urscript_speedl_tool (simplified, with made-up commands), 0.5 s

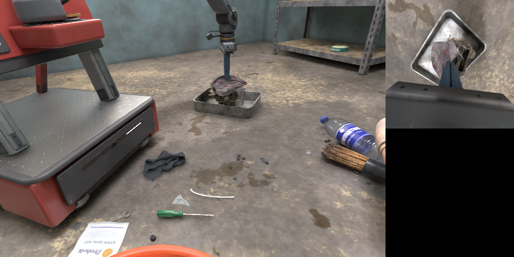R 148 345 1174, 0 100 0, -3 0 100, 2. Camera 509, -3 47 88, 100 7 0

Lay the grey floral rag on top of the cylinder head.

speedl(in_tool([0.002, 0.084, 0.050, 0.00, 0.00, 0.00]), a=5)
rq_move(254)
